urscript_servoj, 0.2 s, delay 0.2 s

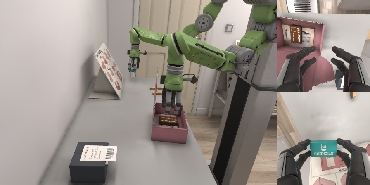R joints 26 20 20 57 140 118 38, 531 -418 102, 0 -1 -100, 25 97 -1, 68, tips 19 -43 146, 18 42 146, -18 42 146, -18 -42 146. L joints 20 -31 65 74 126 139 16, 398 315 170, 0 0 -100, 0 100 0, 41, tips 19 29 147, 18 -29 147, -18 -29 146, -18 29 147. Torso joints 835. Base. Camera 565 1025 543, -5 -92 -40, -100 3 6
servoj([0.4529, 0.3461, 0.3414, 0.9959, 2.4386, 2.0662, 0.6670]) # right
rq_move(117) # right
set_thumb([0.019, -0.043, 0.146]) # right
set_index([0.018, 0.042, 0.146]) # right
set_middle([-0.018, 0.042, 0.146]) # right
set_ring([-0.018, -0.042, 0.146]) # right
servoj([0.3569, -0.5456, 1.1416, 1.3002, 2.2066, 2.4329, 0.2748]) # left
rq_move(172) # left
set_thumb([0.019, 0.029, 0.147]) # left
set_index([0.018, -0.029, 0.147]) # left
set_middle([-0.018, -0.029, 0.146]) # left
set_ring([-0.018, 0.029, 0.147]) # left
set_torso([0.835])
set_base([0.000, 0.000, 0.0000])

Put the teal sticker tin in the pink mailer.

servoj([0.2991, 0.0313, 0.4859, 1.2708, 2.3370, 2.2437, 0.6937]) # right
rq_move(147) # right
set_thumb([0.019, -0.014, 0.141]) # right
set_index([0.018, 0.001, 0.134]) # right
set_middle([-0.018, 0.000, 0.134]) # right
set_ring([-0.018, 0.000, 0.134]) # right
rq_move(171) # left
set_thumb([0.018, 0.028, 0.146]) # left
set_middle([-0.018, -0.028, 0.146]) # left
set_base([0.000, 0.000, -0.0002])
